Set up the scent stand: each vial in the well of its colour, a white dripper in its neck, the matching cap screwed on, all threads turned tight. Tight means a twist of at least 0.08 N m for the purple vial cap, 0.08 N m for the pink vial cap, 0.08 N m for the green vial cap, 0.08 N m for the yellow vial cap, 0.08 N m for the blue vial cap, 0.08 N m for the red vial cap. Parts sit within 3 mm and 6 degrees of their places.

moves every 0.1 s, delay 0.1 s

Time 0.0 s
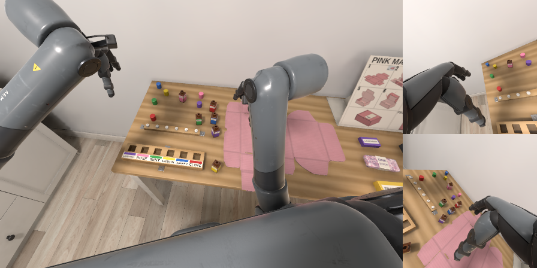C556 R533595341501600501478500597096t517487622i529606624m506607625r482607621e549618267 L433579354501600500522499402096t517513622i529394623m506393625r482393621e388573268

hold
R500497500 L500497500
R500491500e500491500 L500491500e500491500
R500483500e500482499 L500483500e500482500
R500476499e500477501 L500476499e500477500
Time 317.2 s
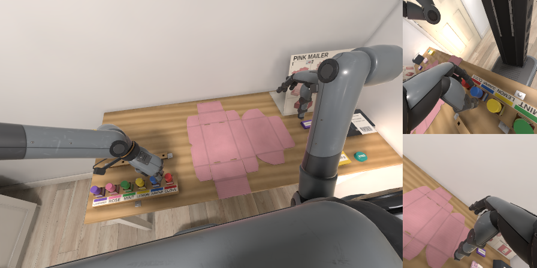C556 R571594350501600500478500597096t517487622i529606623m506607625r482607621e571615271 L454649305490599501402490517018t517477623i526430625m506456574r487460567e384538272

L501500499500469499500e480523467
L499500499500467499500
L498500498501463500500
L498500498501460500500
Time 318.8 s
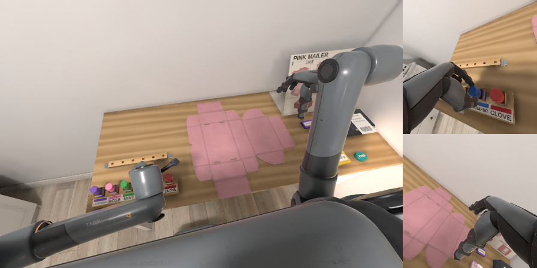C556 R571594350501600500478500597096t517487622i529606623m506607625r482607621e571615271 L453652303509599494579489440013t517474623i525433625m506456574r487460567e392597242

Lt500496499i499505499
Lt501489497i499512496m500500497r500500497
Lt502482494i498518493
Lm500500497r500500497
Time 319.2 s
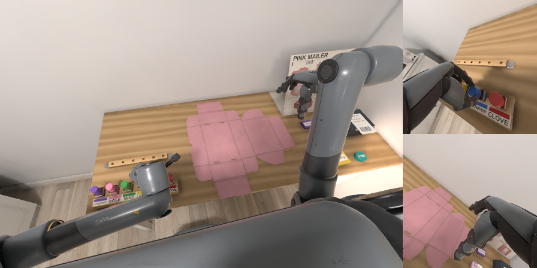C556 R571595350501600500478500597096t517487622i529606623m506607625r482607621e571615271 L453653303509599495585490448010t516473623i525435625m506456574r487460566e395599242

Lt503483495m500500497r500500498
Lt502493499i500507498m500500499r500500499
Lt501501500i500499500m500500501r500500501
Lt501502500i500499500m500500502
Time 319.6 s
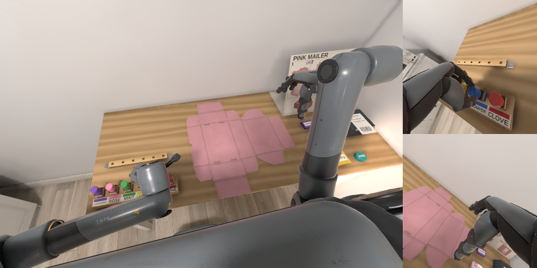C556 R571595350501600500478500597096t517487622i529606623m506607625r482607621e571615270 L453653303508599495585490447010t515472623i525436625m506456570r487460563e395599242

Lt500502500i500498500m500500502
L500493500t500502500i500498500
L500483500t500504500i500496500
L499472500t501505500i501495500m500500501r500500501
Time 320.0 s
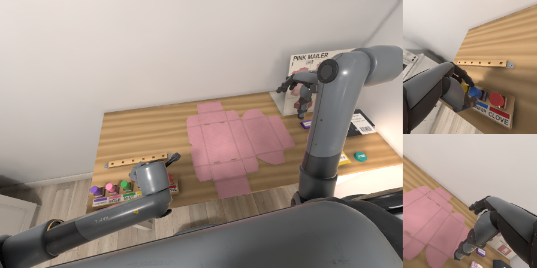C556 R571595350501600500478500597096t517487622i529606623m506607625r482607621e571615271 L453651303509599495584490447014t515474623i525433625m506456572r487460564e395599242

L499464500m500500502r500500502e496494508
L501461500e485474529
L501464501e478455543
L499471501m500500501e481455537
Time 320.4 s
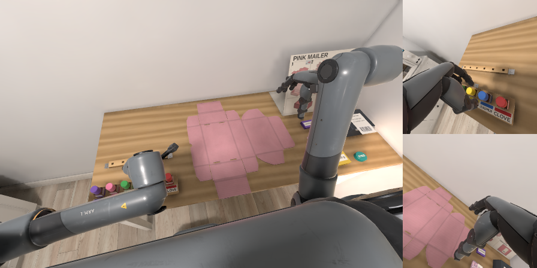C556 R571594350501600500478500597096t517487622i529606623m506607625r482607621e571615271 L453635303509600495584490447020t516479623i526428625m506456574r487460566e392594248

L499483500e490474519
Le497491506
hold
hold
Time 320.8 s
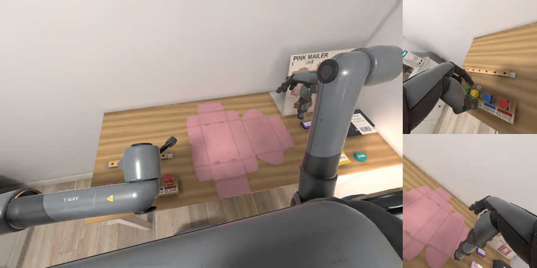C556 R571595350501600500478500597096t517487622i529606623m506607625r482607621e571615270 L453629303508600495584490447020t516479623i526428625m506456575r487460566e387582258

hold
L502501502500501499500
L505500504499504498500e502505498
L509499508499508496500e504511495
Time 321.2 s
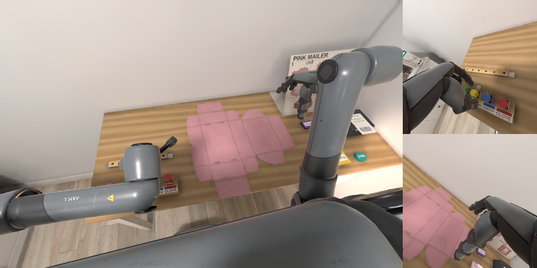C556 R571595350501600500478500597096t517487622i529606623m506607625r482607621e571615270 L454630303509599494584489446020t516479623i526428625m506456575r487460566e387582258

L513498511499512495500e506515493
L515497515499515494500e509518490
L514495519500517494500e511521487
L511495522502519495500e512523484
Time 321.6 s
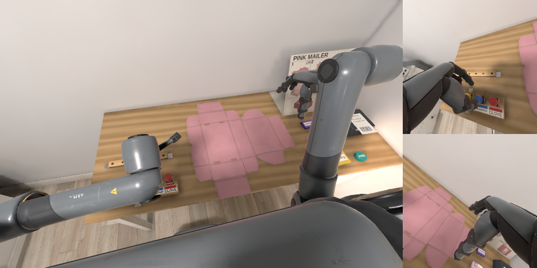C556 R571594350501600500478500597096t517487622i529606623m506607625r482607621e571615271 L460628309515598490571482432020t516479623i526428625m506456575r487460566e390588255

L505494524504520496500e513524481
L498493526505520498500e515525478
L490494525506519500500e516524476
L482496524507517502500e517522474
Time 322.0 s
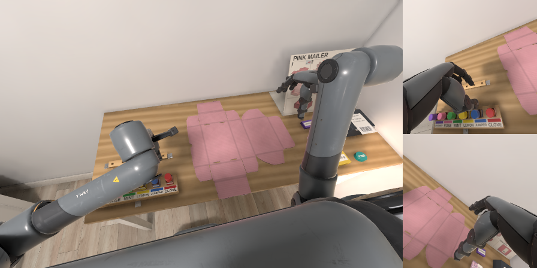C556 R571595350501600500478500597096t517487622i529606623m506607625r482607621e571615271 L461626320517598490547483413020t516479623i526428625m506456575r487460566e396598248

L475499521507515505500e516520474
L471501517507512507500e516516476
L470503513506510507500e514514478
L472504509504507507500e512510481
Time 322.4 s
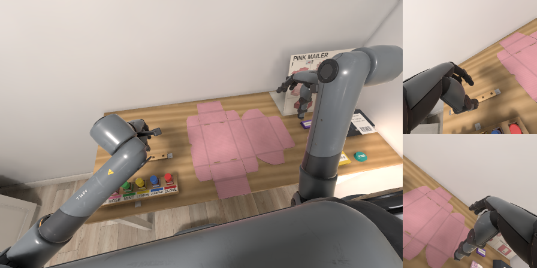C556 R571595350501600500478500597096t517487622i529606623m506607625r482607621e571615271 L450625329509600496528494404020t516479623i526428625m506456575r487460566e403606238

L476504505503505506500e510508486
L483502503502503505500e507505490
L491502501e503502495
Le501500498
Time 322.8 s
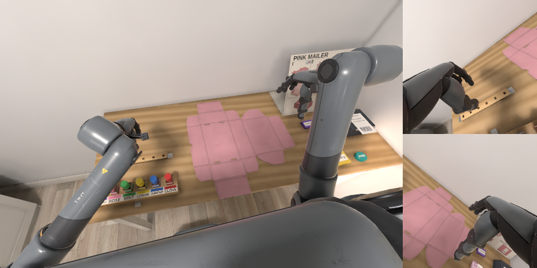C556 R571594350501600500478500597096t517487622i529606623m506607625r482607621e571615271 L440627331501600499522499402020t516479623i526428625m506456575r487460566e407610231

hold
hold
L506497488499494500500t501499500i500501500
L512495476499485500500t501493500i500507499m500500499r500500499
L517500466498475499500t501498500i500502500m500499500r500500501
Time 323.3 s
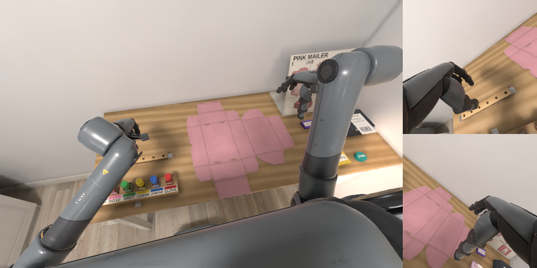C556 R571595349501600500478500597096t517487622i529606623m506607625r482607621e571615270 L441627329501600499525499403020t516479623i526428625m506456575r487460566e408610230

L520508462497467499500t500491499i499509498m500500498r500500499
L519516464497462499500t499502501i500497501m500500501r500500501
L516523468497461498500
L513532473497462497500t500505501m500500501
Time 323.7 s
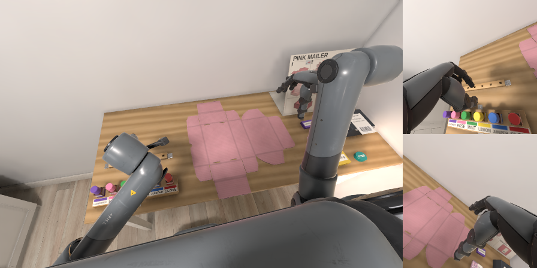C556 R571595350501600500478500597096t517487622i529606623m506607625r482607621e571615271 L448629314504600497565495424011t517473623i525435624m506456574r487460566e421616225

L511537477497463497500i500498500
L508535483498471498500
L505529490499481499500
L501517495499491500500
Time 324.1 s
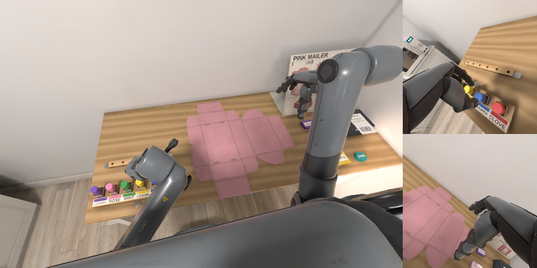C556 R571595350501600500478500597096t517487622i529606623m506607625r482607621e571615271 L453644304510599497594490466018t517477624i526430625m506456575r487460567e437619219

L500506499
hold
hold
L500502500
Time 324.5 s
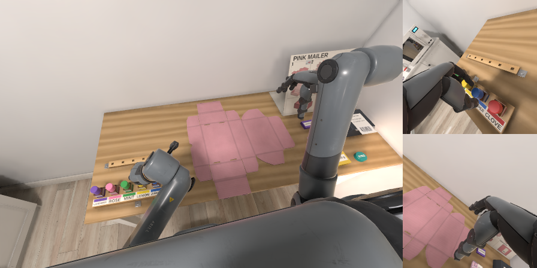C556 R571595350501600500478500597096t517487622i529606623m506607625r482607621e571615270 L454648303510599497596490474018t517477624i526430625m506456575r487460567e440619217

L500505500
L500507500
L500508500t500496500i500503500
L499508499t500494500i500505500
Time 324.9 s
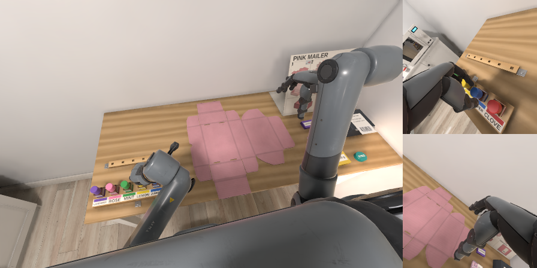C556 R571595350501600500478500597096t517487622i529606623m506607625r482607621e571615271 L454650303510599497596490474018t517477624i526430625m506456575r487460567e440619217

L499506499t500494500
L500503500t500495500i500505500
Lt500499500i500501500
Lt501492498i500508498m500500499r500500499
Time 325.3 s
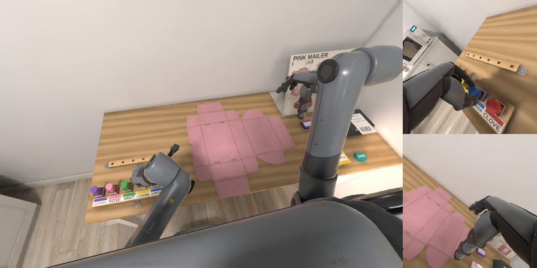C556 R571595350501600500478500597096t517487622i529606623m506607625r482607621e571615271 L454652303510599497596490474011t517472624i525434625m506456575r487460567e440619216

Lt502485495i499515495m500500497r500500497
Lt502480494i498519493
Lt502482494m500500497r500500497
Lt503481494i498520493m500500497r500500497
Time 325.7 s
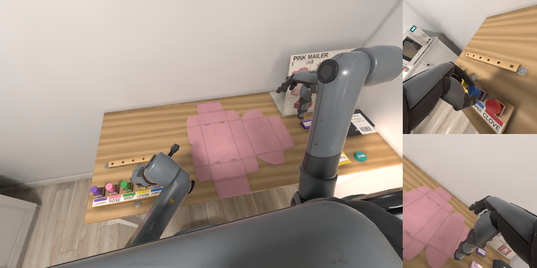C556 R571595350501600500478500597096t517487622i529606623m506607625r482607621e571615270 L454652303510599497596490474008t516470623i525435625m506456572r487460564e440619216

L499500500500512500500m500500497r500500497
L499500501500527500500m500500497r500500497
L499500501500541499500e454490487
L499500501500551499500m500500497r500500497
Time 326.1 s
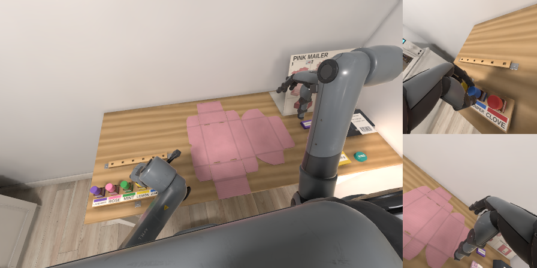C556 R571595350500600500478500597096t517487622i529606623m506607625r482607621e571615270 L453653304508599494586490450008t515470623i525435625m506456569r487460561e434618214

L499500502499556500500
L500500502499557500500e436469497
L500500502500557499500t505481494m500500497r500499498
L500500502500557498500
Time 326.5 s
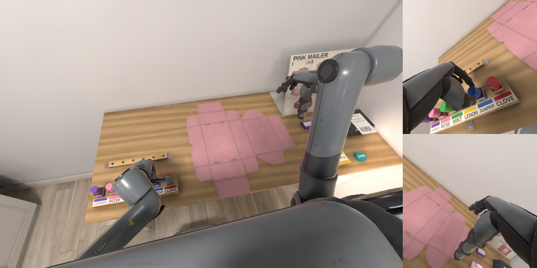C556 R571595350501600500478500597096t517487622i529606623m506607625r482607621e571615271 L453653304501599489522489403008t515470623i525435625m506456566r487460558e409609211

L501500501499557499500
L501500501499556499500m500499499r500498499
L501500502499556499500
L501500502499556499500
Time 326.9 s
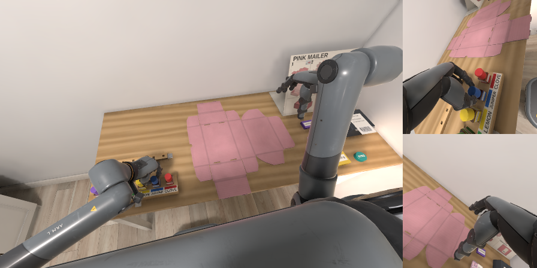C556 R571595350501600500478500597096t517487622i529606623m506607625r482607621e571615270 L454653305493599491442489420009t516470623i525435625m506455564r486458556e387591220

L501500501499556499500
L501500500499556499500e494477548
L502500500499556499500
L502500500499558499500
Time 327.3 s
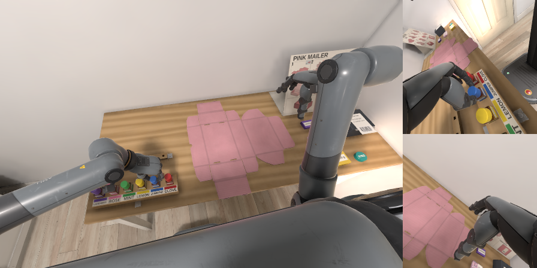C556 R571595350501600500478500597096t517487622i529606623m506607625r482607621e571615270 L454653305490599499401490489009t516470623i525435625m506455563r486457556e378576240

L502500499499558500500
L502500499499557500500
L502499498499557500500
L501499498499557500500
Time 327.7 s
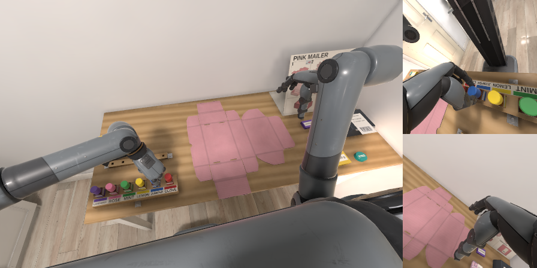C556 R571594350501600500478500597096t517487622i529606623m506607625r482607621e571615271 L455653305494600507426491567009t516470623i525435625m506455563r486457556e384576258

L500500498499557501500
L500500498500557501500
L500499498500558501500
L500500498500557501500
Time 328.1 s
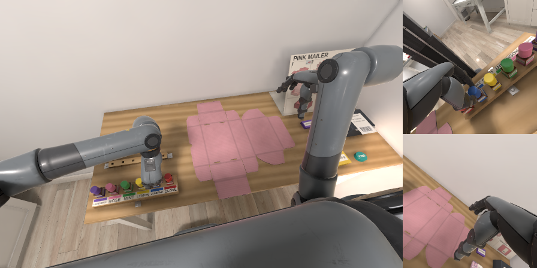C556 R571594350501600500478500597096t517487622i529606623m506607625r482607621e571615271 L455653304501600509502491600009t516470623i525435625m506455563r486457556e392576271

L499500499500557500500e514486523
L499500500500556500500e511473526
L499500500500550500500t505481494e510469524
L499499499500540500500t505484495i499517494
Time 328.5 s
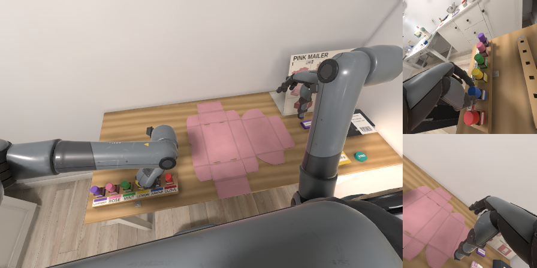C556 R571594350501600500478500597096t517487622i529606623m506607625r482607621e571615271 L455653303507600505575491566009t516470623i525435625m506455563r486457556e398570282

L499499499500524500500t502493498i499507498
Lt499500500i500499500
L501497500500490500500t499501500
L502493501501474500500t499501500i500498500
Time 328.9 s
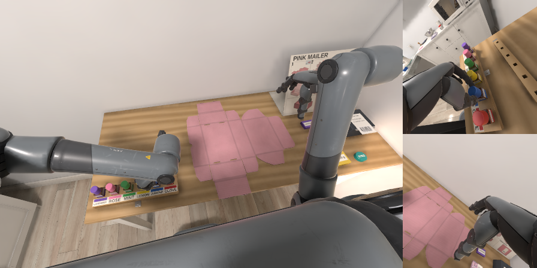C556 R571595350501600500478500597096t517487622i529606623m506607625r482607621e571615271 L454653303509600503590491542011t516472624i525434625m506455563r486457556e399565285

L501492501500459500500t500502500i500499500
L501493501500449500500t500504500i500497500e492505491
L502496501500444500500t500505500m500501502r500501502e490504489
L501499502500444500500m500501505r500501505
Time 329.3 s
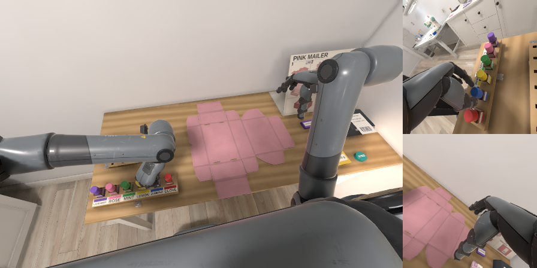C556 R571595350501600500478500597096t517487622i529606623m506607625r482607621e571615271 L455650303505600508547491588015t516475624i525431625m506455564r486457556e397566282

L501500502500443500500t501502500m500500506r500503506
L500500502500443500500m500500506r500502507
L500500502500443500500m500500506r500501505e478499473
L499500502500443500500m500501505r500500504
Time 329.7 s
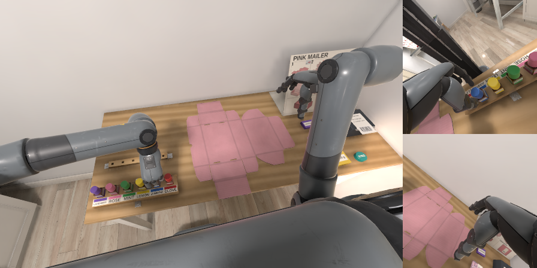C556 R571595350501600500478500597096t517487622i529606623m506607625r482607621e571615270 L455650304496600508465491593018t517477624i526430625m506456570r487460563e390568274

L499500502501443500500
L498500502501444500500m500500502
L498500501501443500500
L498501501501444500500
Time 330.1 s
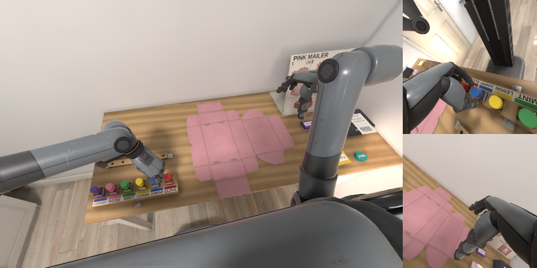C556 R571594350501600500478500597096t517487622i529606623m506607625r482607621e571615271 L455649305490599502407490535018t517477624i526430625m506456575r487460566e381567260

L498500500501446500500
L498500500501448499500
L499500499501448500500
L499500498501449500500
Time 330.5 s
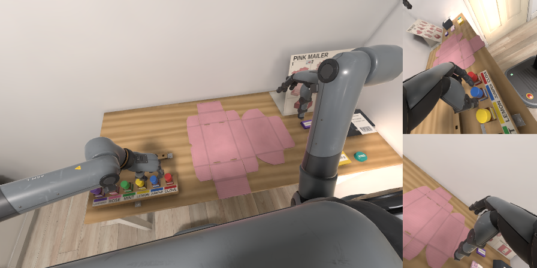C556 R571594350501600500478500597096t517487622i529606623m506607625r482607621e571615271 L453650305491599493411489457018t517477624i526430625m506456575r487460566e376566244

L500500498502449500500
L500500498502446501500
L500500498501443501500
L499499499501443501500
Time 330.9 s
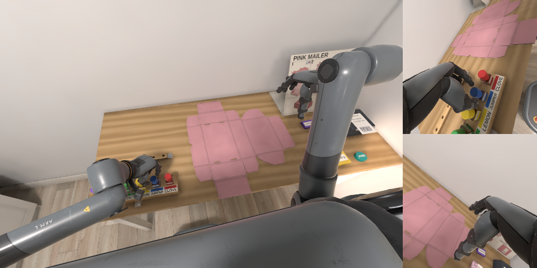C556 R571594350501600500478500597096t517487622i529606623m506607625r482607621e571615271 L453650305498599488467488406018t517477624i526430625m506456575r487460566e380580228

L499501499501443502500e541551487
L500504498501443502500
L501506497501443502500e554546500
L502507497501442502500e559541504
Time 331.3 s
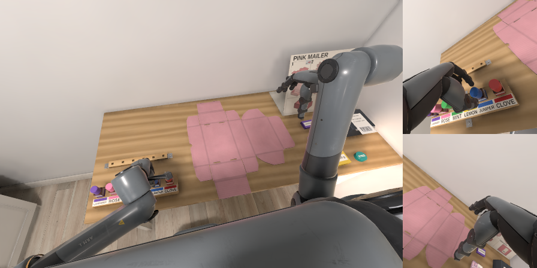C556 R571594350501600500478500597096t517487622i529606623m506607625r482607621e571615271 L453651304507599490549488414018t517477624i526430625m506456575r487460566e396601221

L503505498500447502500t500495500i500505500e558532507
L503502498500456501500e550523508
L502500498500469501500t500495500i500505500
L501500499499486501500t500496500i500506500
